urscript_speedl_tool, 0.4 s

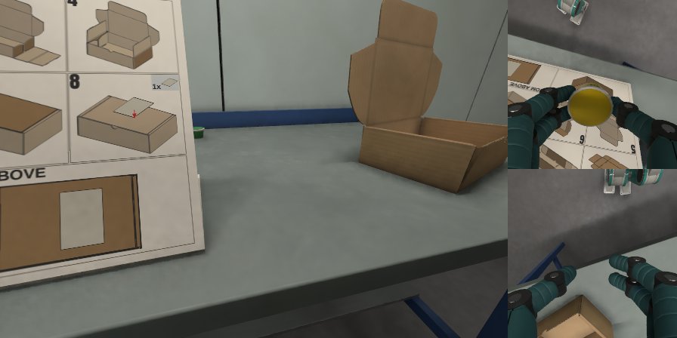R 250 -30 101, 0 100 1, -100 0 6, 36, tips 0 -27 146, 12 26 146, -12 26 147. L -330 -58 63, 0 100 0, -90 0 -44, 31, tips 0 24 145, 12 -26 146, -12 -23 146. Base. Head 4 22. Camera 154, 0 38 93, 100 0 0

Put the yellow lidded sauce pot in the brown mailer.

speedl(in_tool([0.000, 0.000, 0.000, 0.00, 0.00, 0.00]), a=5) # right
rq_move(183) # right
set_thumb([0.000, 0.000, 0.000]) # right
set_index([0.000, 0.000, 0.000]) # right
set_middle([0.000, 0.000, 0.000]) # right
speedl(in_tool([0.000, 0.000, 0.000, 0.00, 0.00, 0.00]), a=5) # left
rq_move(221) # left
set_thumb([0.000, 0.000, 0.000]) # left
set_index([0.000, 0.000, 0.000]) # left
set_middle([0.000, 0.000, 0.000]) # left
set_base([0.053, -0.173, 0.074])
set_head([0.00, 0.00])
